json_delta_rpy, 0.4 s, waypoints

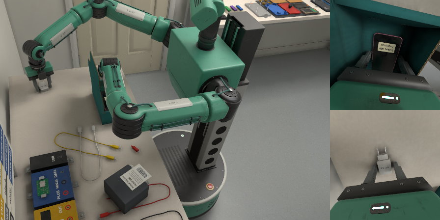R 726 -269 16, -2 0 -100, -98 -22 2, 50. L 442 -89 15, 0 0 -100, -100 0 0, 80. Base. Camera 672 892 979, -34 -63 -70, -92 36 12

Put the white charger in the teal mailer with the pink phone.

{"right": {"position": {"x": -0.7, "y": -0.1, "z": 6.5}, "grip": 0.23}, "left": {"position": {"x": 0.5, "y": -0.4, "z": 8.6}, "rotation": {"roll": 0.0, "pitch": 0.2, "yaw": -0.1}, "grip": 0.71}, "base": {"forward": 0.1, "left": 0.0, "turn_left": 0.0}}
